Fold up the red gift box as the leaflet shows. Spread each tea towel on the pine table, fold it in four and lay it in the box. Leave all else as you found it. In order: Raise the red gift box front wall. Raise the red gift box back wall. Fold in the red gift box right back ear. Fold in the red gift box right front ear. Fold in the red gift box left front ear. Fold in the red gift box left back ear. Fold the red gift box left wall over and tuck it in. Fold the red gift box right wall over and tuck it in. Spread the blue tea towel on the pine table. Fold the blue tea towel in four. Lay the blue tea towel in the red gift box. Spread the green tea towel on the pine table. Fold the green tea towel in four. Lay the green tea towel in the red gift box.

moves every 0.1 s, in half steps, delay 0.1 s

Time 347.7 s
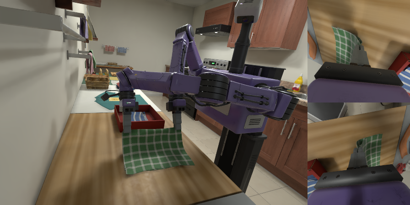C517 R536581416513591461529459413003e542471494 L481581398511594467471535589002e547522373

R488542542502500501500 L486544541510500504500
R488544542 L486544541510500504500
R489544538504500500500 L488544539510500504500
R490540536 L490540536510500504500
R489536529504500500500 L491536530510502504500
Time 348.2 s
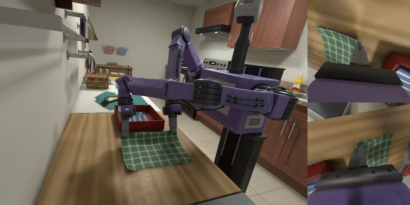C517 R533590424513592463529461413003e537474496 L478590406509596473470528591002e545528379

R493528524503500502500 L494528522
R495522516 L494522517505500503500
R498514511 L497512512503500502500
hold
hold
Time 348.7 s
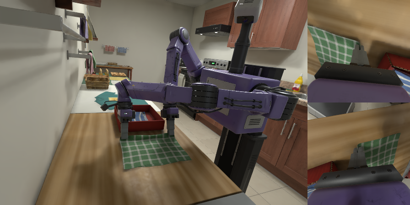C517 R532595428512593464529462412003e535475495 L477594410508597477470525592002e545530380

hold
hold
R498498503500500500510 L498500503500500500510
R498498508500500500518 L498498508500500500518
R495496511 L495498511
R496494514502500501504 L497494512502500501504
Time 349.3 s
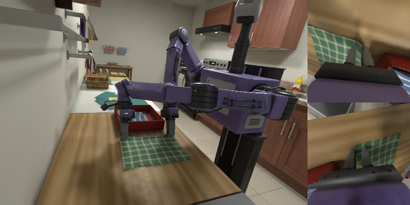C517 R532594429512593464529462412021e535475496 L477594411508597477470524592020e545530382

R495478516505496503500 L496478514505496503500
R493460515510492506500 L497460512509490505500
R492448509511482509500 L504448500510480506500e504472470
R491448504510474511500 L512450488507472507500e507472458
R492462498506476509500 L512464484504476505500
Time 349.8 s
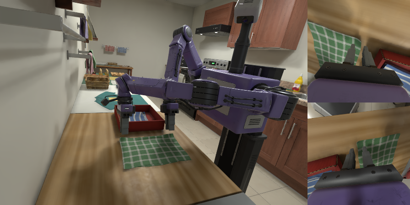C517 R530587431510595470538468413025e542470499 L477587412506598482461519590024e545526379

R495480497504486505503 L506482490503486502503
L502494497
hold
hold
hold
hold
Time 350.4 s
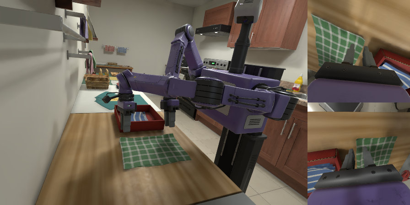C517 R530584431510595472544470415028e543470499 L478585411506599484455517588027e546525376

hold
R492484498504488505500 L512486481501488503500
R484470492506474509503 L524474465501474506503
R476460485509464512500 L535464447505464508500
R476462483509462512500 L541466441506462509500
R473468483510462514500 L542470439506460509500e540472409
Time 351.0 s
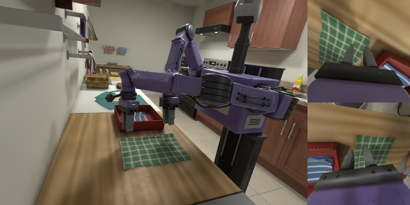C517 R526579429509597477559477423031e544469499 L482580404504599486441514580030e549520365

R472476485509462512500 L543478442506460506500
R473486486509460512500 L543484449506460506500
R473492486507460511504 L543492454507460504504
R475498487506460509500 L544496459507458504500
R477500488506460509500 L544498459505458503500
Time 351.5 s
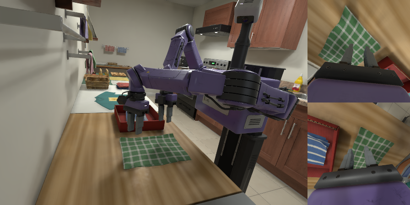C517 R521576426506599485580486441035e542470496 L491577393502600492420507560034e558515349

R477502488506460509500 L546498463505458503500
R477500488506460509500e473518490 L548498464506458501500e544490447
R477502488506458506500e472520492 L549498467508458502500e546494448
R476502490506458506503e474520493 L549498467506458501503e547494451
R474502489506458506500e479518489 L546500472505460503500
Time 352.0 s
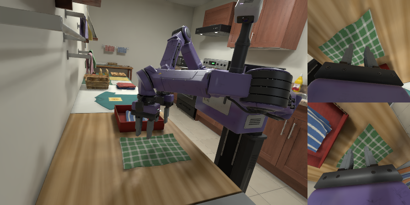C517 R516576424504599491594493466037e537474494 L500577386501600497406502534037e567513339

R475502487505460508500e480518487 L544500475505460503500
R475502487505460508500e480520487 L541500479505460503500
R477504488506460506500 L540502480503458502500
R475508487506458506500 L538506484503458499500
R475514487505458503503 L538510488501458498504
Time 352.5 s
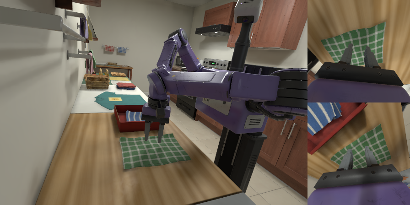C517 R511577421502600496600498495038e533478491 L509577381499600500400499505037e576511332

R476518485503458502500 L537516490501458498500
R476520485503460502500 L534520490500460500500
R478520486502462504500 L530522493500462500500
R479520489502468504500 L526522495500468500500
R485518491503474502500 L522518499500474500500
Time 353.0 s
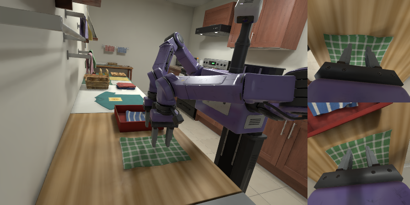C517 R506581418501600499597500523041e528484488 L516581379499600500403500477041e581510329

R488512493502480501500 L514514499500480500500e506506494
R493508496 L507506500
hold
hold
L502500501
